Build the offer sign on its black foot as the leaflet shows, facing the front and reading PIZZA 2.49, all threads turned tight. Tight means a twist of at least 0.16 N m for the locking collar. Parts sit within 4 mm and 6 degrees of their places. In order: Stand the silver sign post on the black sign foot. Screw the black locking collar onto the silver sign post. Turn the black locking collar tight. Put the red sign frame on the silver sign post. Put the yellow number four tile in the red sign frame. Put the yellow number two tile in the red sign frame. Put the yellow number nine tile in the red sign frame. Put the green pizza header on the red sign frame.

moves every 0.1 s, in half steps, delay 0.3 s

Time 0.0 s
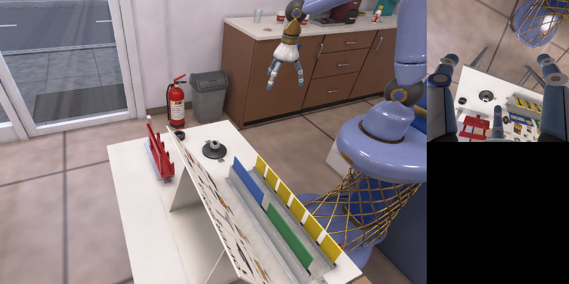C539 R572606484499600500533500406142t500418647i571541647m429541647e646514465

hold
B502498500
B508493502
B515486504
B523479505
B529473506
B536468508
B541463510
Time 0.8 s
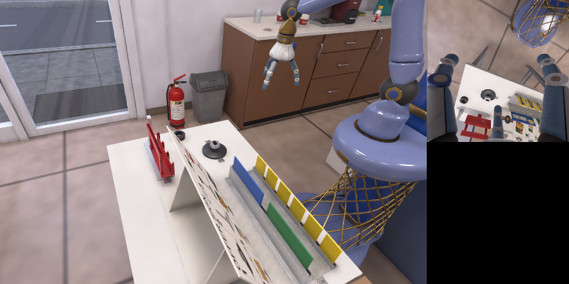C539 R567606485499600500534500406142t500418647i571541647m429541647e642514466

B545459510
B547457511
B548457511
B548457511
B547458510
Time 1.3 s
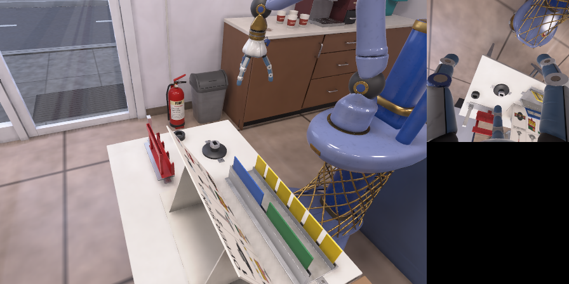C539 R540606492499600500537500407142t500418647i571541647m429541647e618514475

B544460510
B539465509
B534470508
B527475506
B520481504
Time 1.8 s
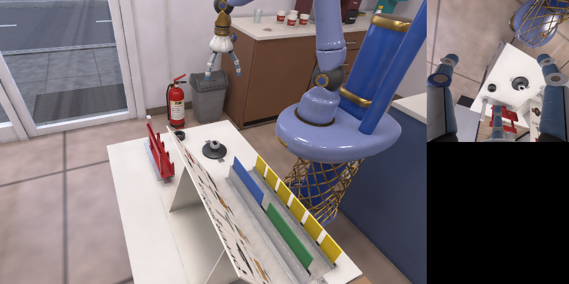C539 R509606499500600500540500409142t500418647i571541647m429541647e587514485

B512489503
hold
hold
hold
hold
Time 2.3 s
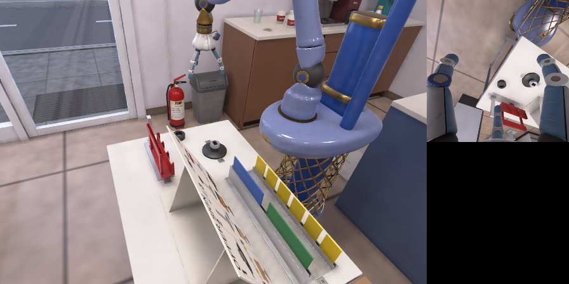C539 R494606502500600500542500409142t500418647i571541647m429541647e570514489

hold
hold
R480494478t500504500i497498500m503498500
R458492453t500509500i492495500m508495500
R438502431t500512500i490494500m510494500
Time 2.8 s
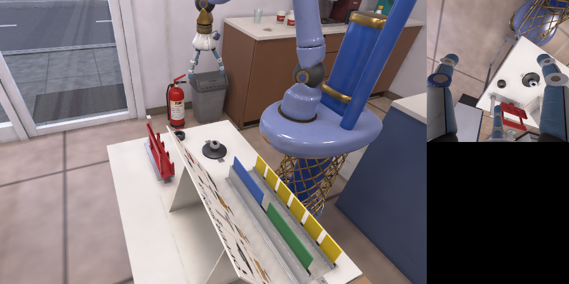C539 R495606501499600500542500409142t500418647i571541647m429541647e570514489

R424516418t500510500i491495500m509495500
R416524409t500508500i491495500m509495500
R414526404t500506500i491495500m509495500
R414526404t500505500i491495500m509495500
R414526404500498502500t500506500i491495500m509495500
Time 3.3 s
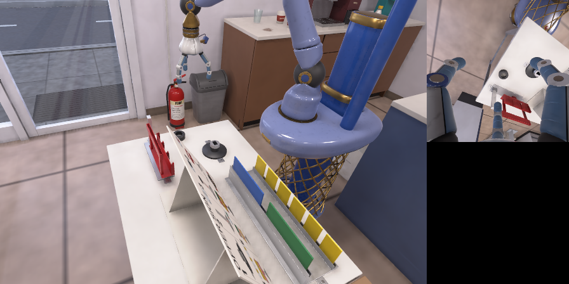C539 R481607486500600500542500409122t500431647i560534647m440534647e560517490

R414526404t500507500i491495500m509495500
R416526405t500507500i490495500m509495500
R421530412t500508500i490495500m510494500
R429534423t500508500i490494500m510494500
R452540450t500508500i490494500m510494500
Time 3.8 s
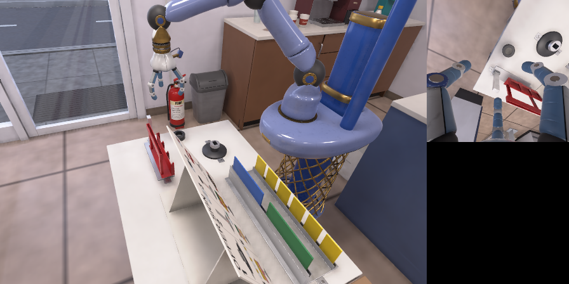C539 R459613462501600500543499409095t500441647i547527647m453527647e537532483

R476542475t500508500i496497500m505497500
R491526492t500509500i495497500m505497500
Rt500512500m504498500
R500500500t500503499i495497499m505497499
Rt500511497i483490495m516491495
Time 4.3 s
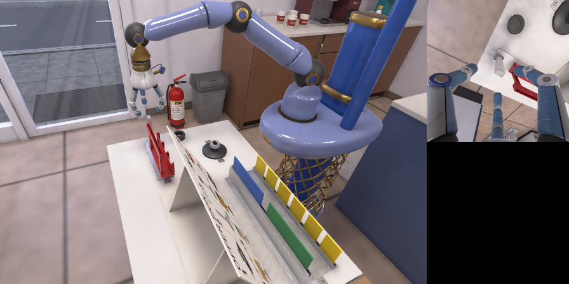C539 R446623447501600500542499409069t500453647i535520647m465520647e523548473

R500504500t500504500i497498500m503498500
R502518500i497498501m503498501
R502536500t500502501i499500502m501500502
R502544502t500504500
R502546502t500505500i495497500m505497500
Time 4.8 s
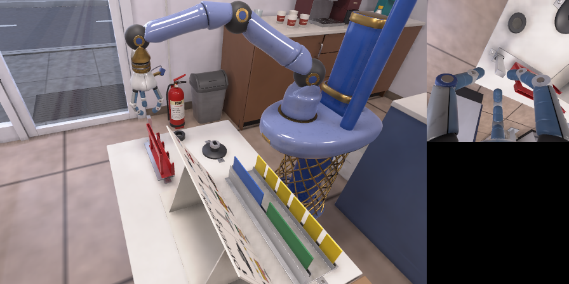C539 R446624447500600499542500409045t500465646i524514645m476514645e523549473

R502544502t500505500i495497500m504497500
R502546500t500505500m504497500
R502546500t500505500i495497500m505497500
R500542500t500505500i495497500m505498500
R500526500t500505500i495497500m505498500
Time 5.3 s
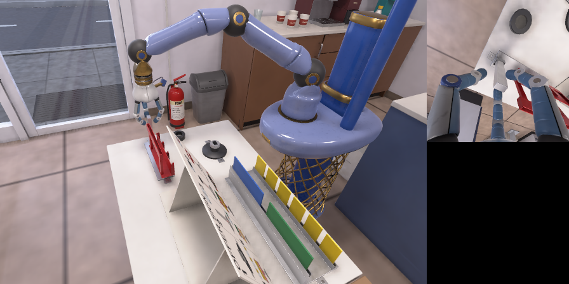C539 R446636448500600500542500409036t500470647i521512647m479512647e521551473

Rt500505500i495497500m505497500
Rt500505500i495497500m505497500
Rt500505500i495497500m505497500
Rt500505500i499499499m501500499
Rt500505500
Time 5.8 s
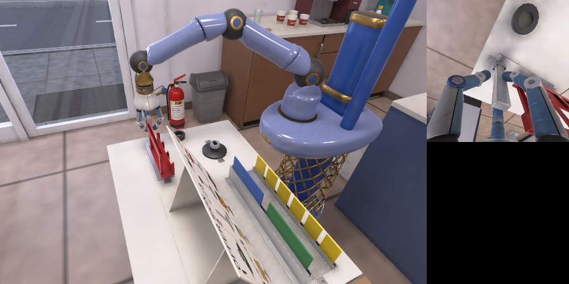C539 R447643448500600500542500409021t500478647i514508647m485509647e520554473

Rt500505500
Rt500505500
Rt500505500
Rt500505500
Rt500504498i494497497m506496497
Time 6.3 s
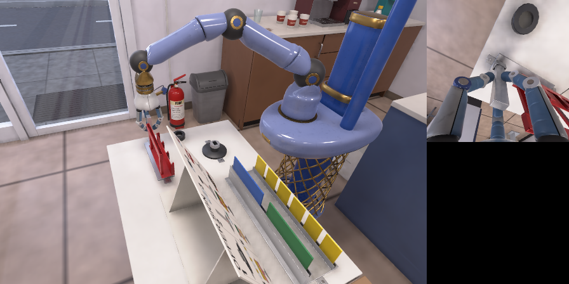C539 R446643448500600499542500409015t500485647i514507647m486508647e520554473

Rt500506496i488494494m512493494
Rt500508495i485492492m515491492
Ri486494493m514493493
hold
Rm514495493
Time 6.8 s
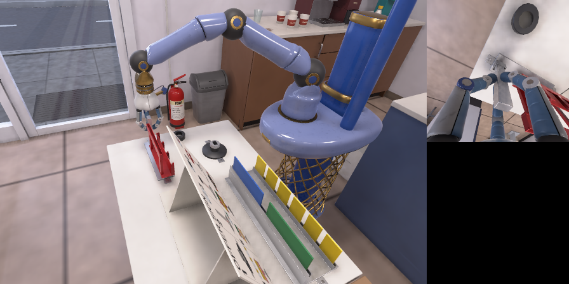C539 R446643448500600499542500409010t500490646i512506646m487507646e520554473

R500496500
R500478500
R500460500
R504448501
R513448498
R539450497500502498500
R570456495
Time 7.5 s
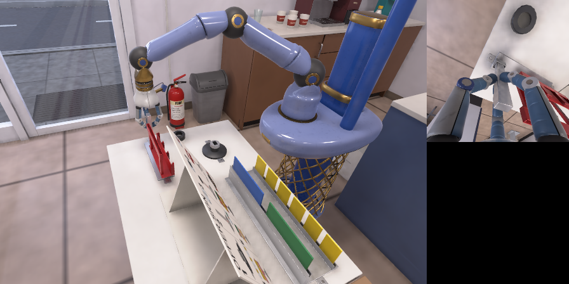C539 R446639448499600499542500409009t500490645i512505646m487507646e521553473

R599470494t500507496i486496493m514495493e563418522
R618486492498502498500
R628496490
R630498490
R630500490497502495500
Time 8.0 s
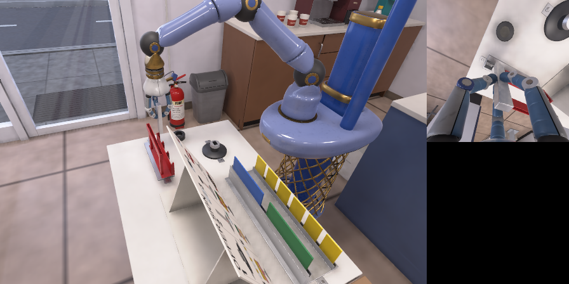C539 R459627446499600500542500409009t500490645i512505646m487507646e531538476

R628500490
R618502492
R605504491t500506497
R576516494i485496493m515496492
R547526497499502496500
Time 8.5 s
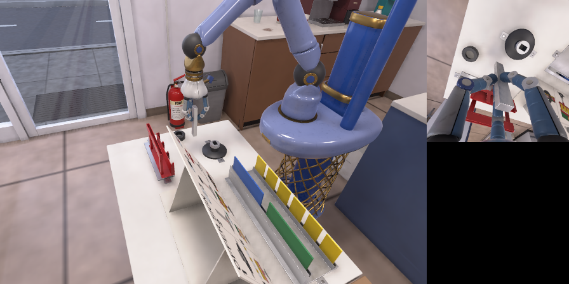C539 R492627444500600498540498408009t500490645i512506646m487507646e552520477

R521520498
R506508499
hold
hold
hold
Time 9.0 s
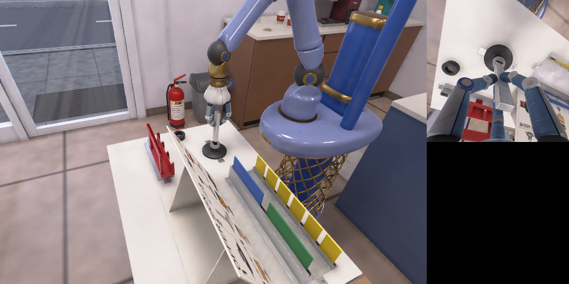C539 R510631442502600497539497408009t500490645i512506646m488507646e562515475

hold
R500502500498500500500
R498506500496502499500t500505497i484496492
R498510500496502497500
R498510502496502497500
R498510502t500505498i484497492
R500510500
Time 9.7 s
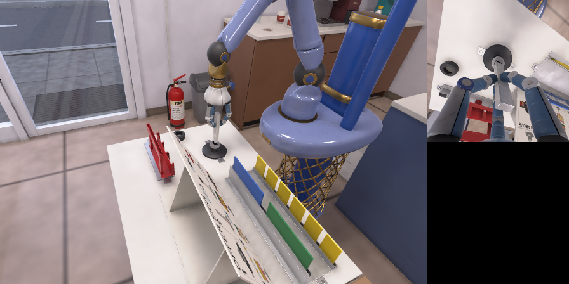C539 R510632442502600496539495408009t500490645i512506646m488507646e561515476

R500510500
R500510500i485497492
R500510500
R502510500
R502510500m515496492
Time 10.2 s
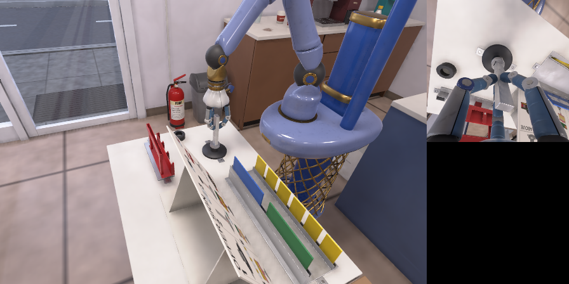C539 R509635442504600494538493408009t500490645i512506646m487507646e558517476

R500510500t500504498
R500510500
R500510500
R500512500
R500512500
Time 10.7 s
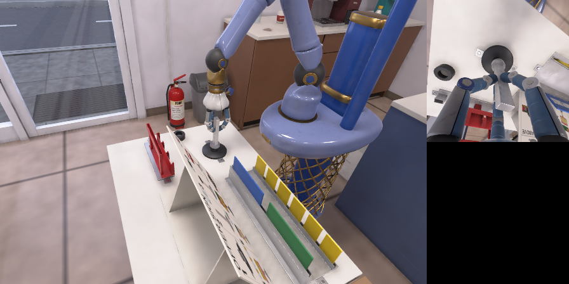C539 R509638442504600494538493408009t500490645i512506646m487507646e556518476

R500510500m516496492
R500508500
R500510500
R500510500
R500508500t500503498
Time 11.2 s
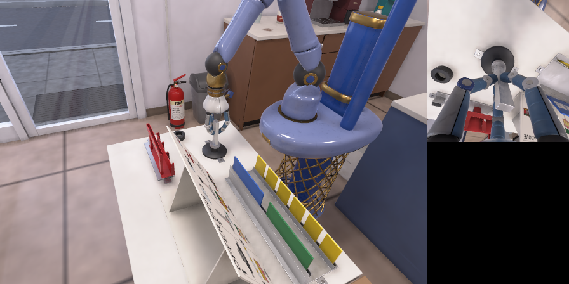C539 R509641442504600494538493408009t500490645i512506646m487508646e554519476

Ri484497492
R500500500
hold
hold
hold
hold
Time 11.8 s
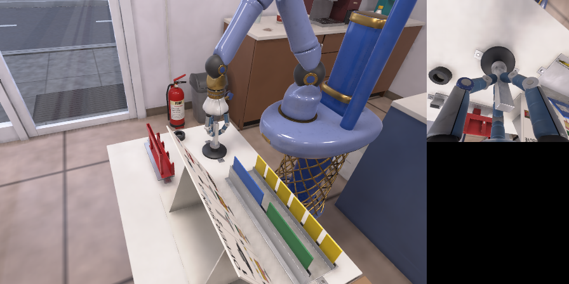C539 R509642442504600494538493408009t500490645i512506645m487507646e553520476

Rt500503499
Ri486496493m514495493
Rt500501499i493499497m507498497
R500500500500502500500t500500499i500501500m500501500
Rt500499500i501501500m499501500
Rt500498500i501501500m499501500
Rt500497500i501501500m499501500
Rt500496500i502502500m498502500
R500486500t500489501i509506500m491505500
R500466500t500484501i513508500m487508500
R500450500t500480501i516510500m484509500
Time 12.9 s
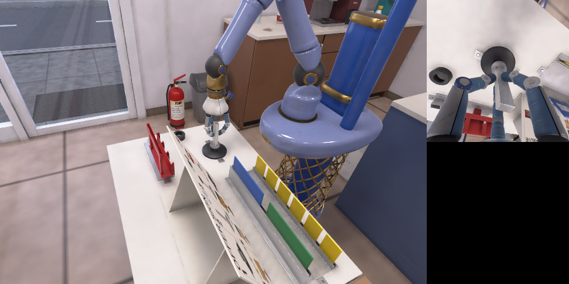C539 R509642442503600494537493407015t500487645i514507646m485509646e553520476

R500446500t500480501i517510501m483510501
R500446500500498500500t500480501i517510501m483510501
R498448500t500486500m488506500
R484454507500490500500i507504500m494503500
R460464519502476500500
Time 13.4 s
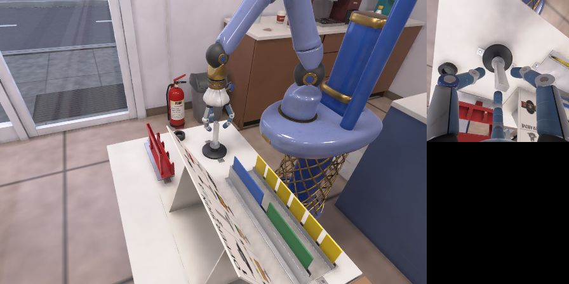C539 R509632442503600494537494407059t500463647i532518646m467519647e559516476

R431490532502462500500
R409522542502454500500
R395548549502448502500
R391560551503446505500
R402568547503446507500
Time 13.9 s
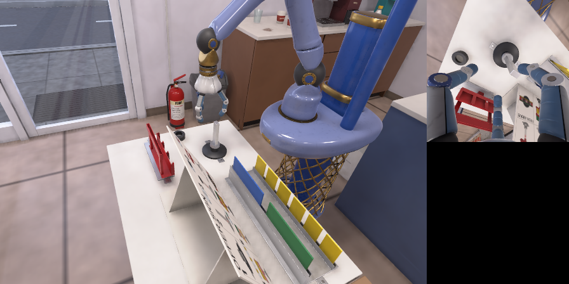C539 R499624447504600496555495417080t500452646i542524647m459524647e560516478

R417576539503450507500
R444574526503460507500
R469564512501474506500
R489542504501486504500
R498520502501494504500
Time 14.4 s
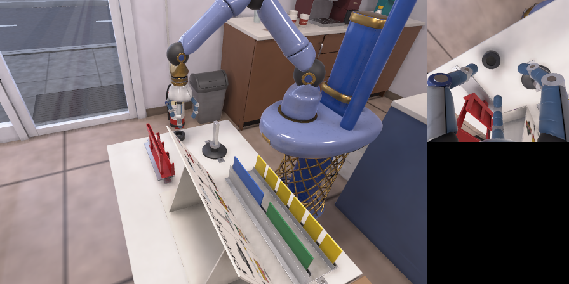C539 R475641459503600499587497450080t500452646i542524647m459524647e537532487

hold
hold
R500502500t500501500i499500500
R500514500t500505500i496498500m504498500
R500528502
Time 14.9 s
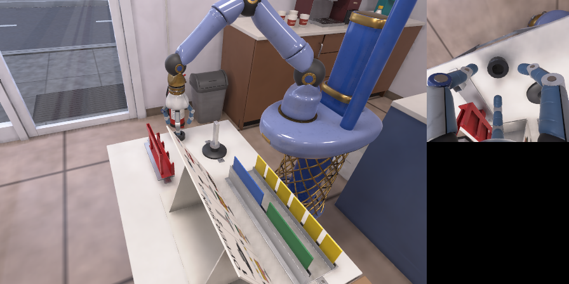C539 R472648460500600500591500458080t500452646i542524647m459524647e532538488

R500536502t500505500i496497500m504498500
R500538502t500505500i496497500m504497500
R500538500t500505500i496497500m505497500
R500534500500500500500t500505500i495498500
R500520500t500505500i495498500m505497500
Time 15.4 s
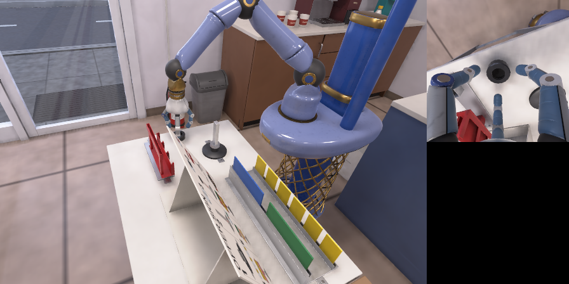C539 R472654460500600500591500458071t500457647i538522647m462522647e530540488

Rt500505500i495498500m505497500
R500500500t500505500i495497500m505497500
Rt500505500i495497500m505497500
Rt500505500i495497500m505497500
Rt500505500i495497500m505497500
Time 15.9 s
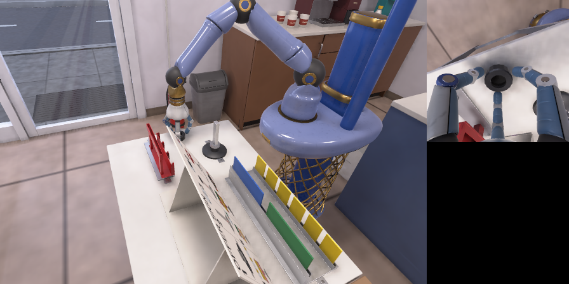C539 R472660460500600500591500458056t500465647i532518647m469518647e527544488

Rt500501500i498499499m502499499
Rt500505498i493496497m508496497
Rt500509497i487493495m513493495
Rt500511496i485491494m515492494
hold
hold
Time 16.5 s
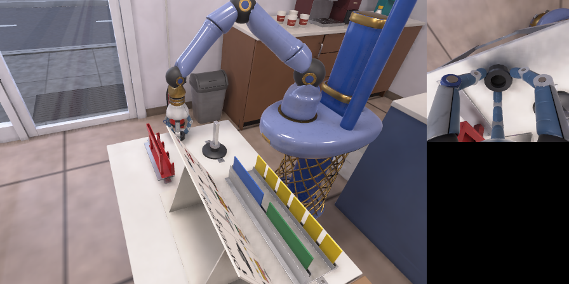C539 R472660460500600500591500458047t500469647i528516647m472516647e527544488

R500480500
R502458500500498500500
R507438497500486500500
R514426492500474500500
R532414484500462500500
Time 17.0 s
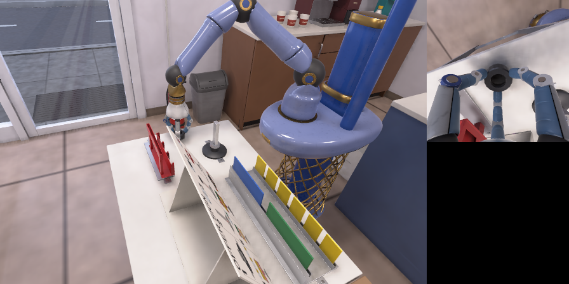C539 R472657460500600500591500458045t500470646i527515646m474515646e528543488

R550406475500456498500
R570408464500452498500
R584416457498450498500
R592426452498450498500i485494495
R594436453500450498500
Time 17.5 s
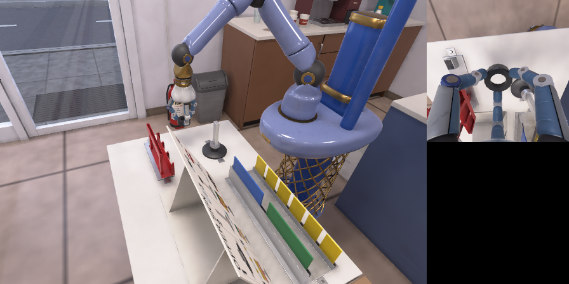C539 R480636456499600500599501486045t500470646i527515646m474515646e539531489

R592450452501454496500
R586468455501458496500
R561500469498468498500
R534524482498478498500
R514522492
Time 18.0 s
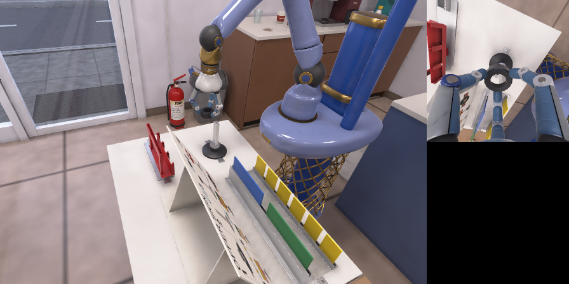C539 R503620444499600501596501529044t500470646i527516646m474515646e560517485

R505508497498496498500
R502500498
R500500500
hold
R500504500
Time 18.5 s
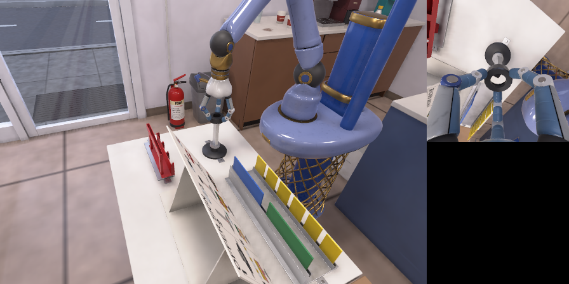C539 R510623440500600500591500542044t500470646i527516646m474515646e563515483

R500510500
R500518500
R502522500
R502526500
R500530500
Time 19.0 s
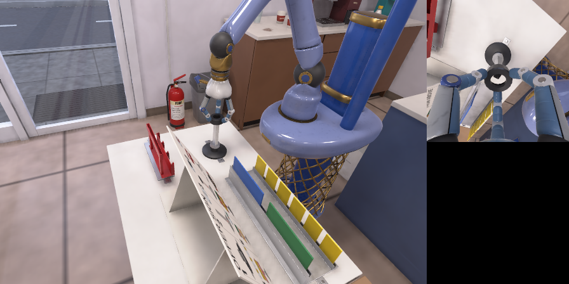C539 R510624440500600500591500542044t500470646i527516646m474515646e562515483

R500536500
R500542500
R500550500
R500558500t500510497i486492495m514494496
R500560500
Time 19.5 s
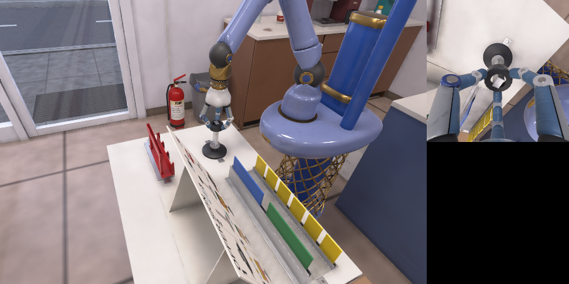C539 R510632441500600500591500542044t500470646i527516646m474515646e557518484

R500558500
R500544500
R500528500
R500518500500500502500
R500516500500506502500
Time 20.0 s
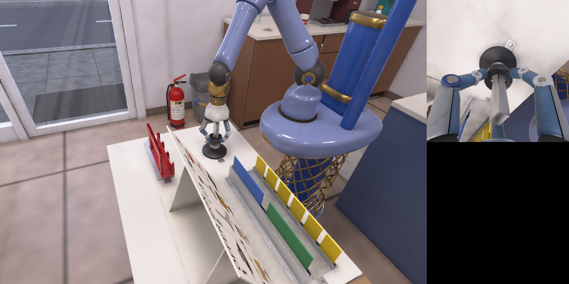C539 R510648440501600500591500542044t500471646i527515646m474515646e546524483

R500508500500528500500
R500502500500556500500
R500502500500584500500
R500502500500606500500
R500502500500616500500
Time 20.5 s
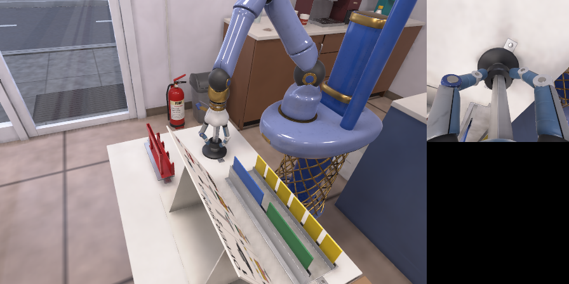C539 R510651440500600500596500529044t500471646i527515646m473515647e543526481

R500502502500618500500
R502502500498620500500i486494495m514493494
R502502500498620500500
R502502500500618500500
R500502500500618500500
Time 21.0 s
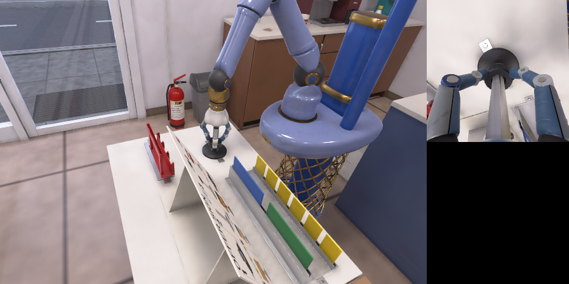C539 R510652440499600500579500439044t500471646i527515646m474515647e547523473

R500500500500618500500
R500500498500618500500
R500502498500618500500
R500500498500618502500
R500500498500618502500
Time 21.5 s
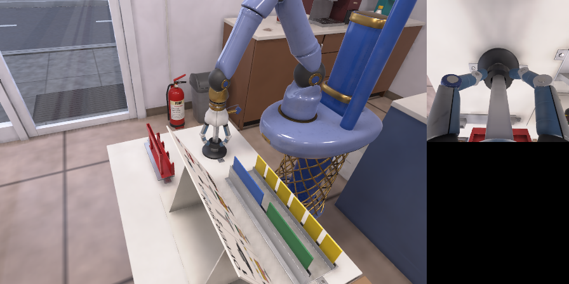C539 R510652441500600500485500401044t500471646i526516646m473515647e550522464

R500502498500616502500
R500500498500618500500
R500500498500618500500
R498502498500618502500
R498500498502618502500i488493497m516493494
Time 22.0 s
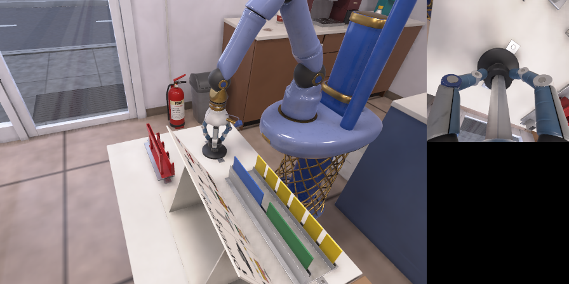C539 R510652441500600500406500465044t500471646i526516646m473515647e552521457

R498500500502616500500
R498500500500616500500
R498500500500618502500
R498502500502618500500
R498502500502618500500
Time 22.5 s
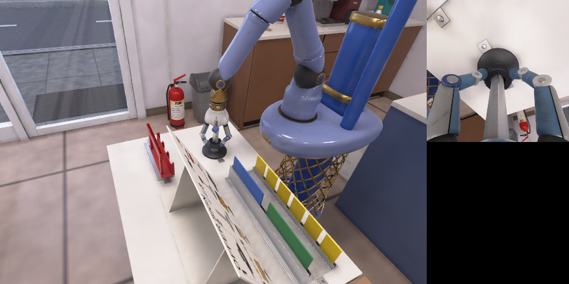C539 R510652441500600499423501564044t500470646i526515646m473515647e555522449

R498500500502618500500
R498500500500618500500
R498502500500616498500
R498500502500616498500
R498500502500614500500
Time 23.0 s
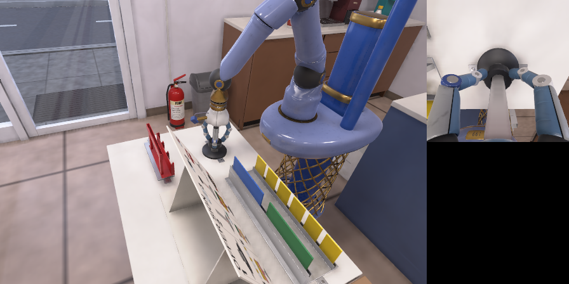C539 R510652440499600499519501598044t500471646i526516646m473515647e559523440

R498500502500598500500
R498500502500576498500
R498500502500542498500
R500500502500516500500
hold
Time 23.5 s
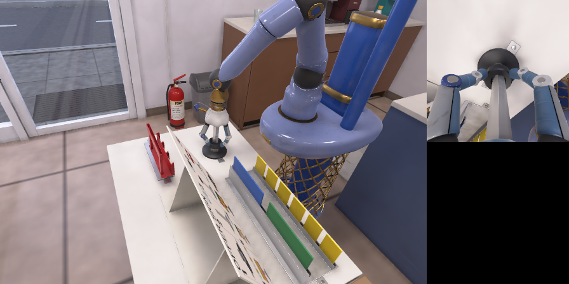C539 R510652440499600499591501540044t500471646i526516646m473515647e562527431

hold
Rt500507498i491494497m512494495
Rt500502499i497498499m504498498
R500502502500496498500t500499500i501500500m499500500
R500502502500488498500t500499500i501501500m499501500
R500500502498466500500t500498500i502501500m499501500
R500500502498438500500t500497500i502501500m499501500
